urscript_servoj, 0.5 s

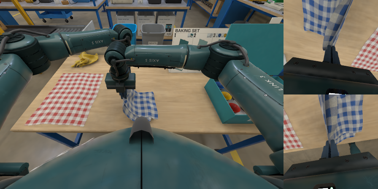R joints 85 2 -90 88 -95 88 -95, 403 82 158, 0 3 -100, 2 -100 -3, 4. L joints 90 17 -96 70 -87 84 54, 547 73 157, -1 -1 -100, -3 100 -1, 2. Torso joints 423. Base. Head 0 52. Camera 105 0 544, 62 0 -78, 0 -100 0
servoj([1.4877, 0.0384, -1.5786, 1.5302, -1.6516, 1.5310, -1.6658]) # right
rq_move(246) # right
servoj([1.5680, 0.2968, -1.6780, 1.2195, -1.5241, 1.4651, 0.9485]) # left
rq_move(250) # left
set_torso([0.423])
set_base([0.000, 0.000, 0.0000])
set_head([-0.0015, 0.8991])

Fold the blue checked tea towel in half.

servoj([1.4465, -0.0749, -1.6140, 1.3993, -1.6872, 1.4897, -1.6803]) # right
rq_move(253) # right
servoj([1.5272, 0.3821, -1.6965, 1.2636, -1.5552, 1.4203, 0.9114]) # left
rq_move(255) # left
set_head([-0.0043, 0.8989])
